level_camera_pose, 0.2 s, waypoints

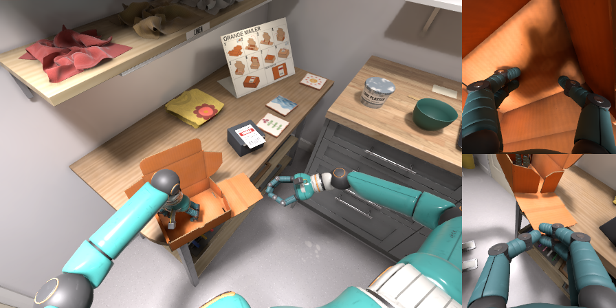R 150 742 460, -88 48 5, -11 -31 94, 0, tips 0 -5 141, 12 8 143, -12 7 143. L -155 762 385, 2 99 12, -100 2 3, 62, tips 0 40 145, 12 -37 146, -12 -41 147. Base. Camera 1582, 1 76 65, 100 -2 0
R538685365412548505489469594000t500500500i500500500m500500500 L461690346502599512400502503062t500500500i500500500m500500500 B500500500

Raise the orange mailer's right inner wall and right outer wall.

R537685365413549505487468594015t500488505i500508504m500508504 L461693346502599512400501502075t500505501i500483502 B500501500
